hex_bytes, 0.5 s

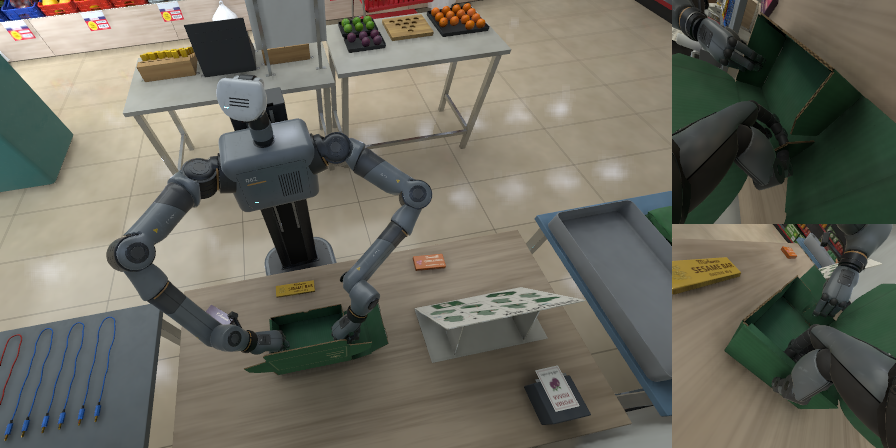R -249 1150 261, 1 99 -11, 98 2 21, 10, tips 19 33 122, 25 60 123, 6 59 123, -14 43 54. L 1 1146 275, 25 90 -37, 95 -15 29, 0, tips 17 -36 108, 24 -51 109, 6 -45 63, -14 -43 56. Base. Camera 1975, -3 83 55, 100 4 0

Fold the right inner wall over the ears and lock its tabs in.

7F786E70564D700809FEB7F26D188F80C85F82B8008748468008008008027FB7FE800800800FFF7FE7F77F38007FB80E800800800800800800800800800
